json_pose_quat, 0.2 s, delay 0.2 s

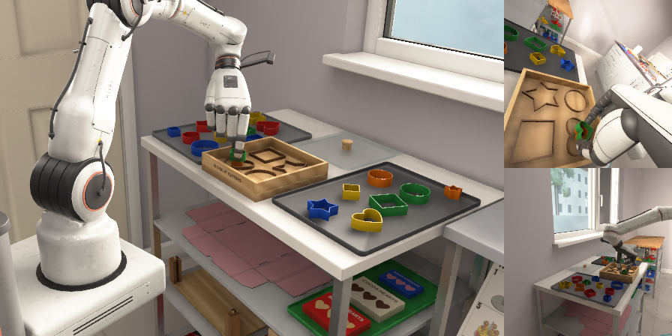R 521 -6 914, -1 -1 -100, -72 -69 2, 21, tips 21 38 176, 22 96 178, 9 64 91, -14 60 81, -31 59 74. Base. Camera -435 -804 1391, 72 57 -39, 63 -78 3
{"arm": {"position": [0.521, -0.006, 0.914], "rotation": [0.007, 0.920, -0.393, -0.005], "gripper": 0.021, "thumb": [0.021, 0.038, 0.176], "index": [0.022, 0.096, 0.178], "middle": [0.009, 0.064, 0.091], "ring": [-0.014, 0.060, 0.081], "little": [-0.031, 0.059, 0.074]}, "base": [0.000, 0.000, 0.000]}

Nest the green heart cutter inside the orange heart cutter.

{"arm": {"position": [0.520, -0.005, 0.900], "rotation": [0.008, 0.916, -0.400, -0.005], "gripper": 0.005, "thumb": [0.022, 0.044, 0.175], "index": [0.023, 0.089, 0.177], "middle": [0.009, 0.063, 0.091], "little": [-0.030, 0.058, 0.074]}}
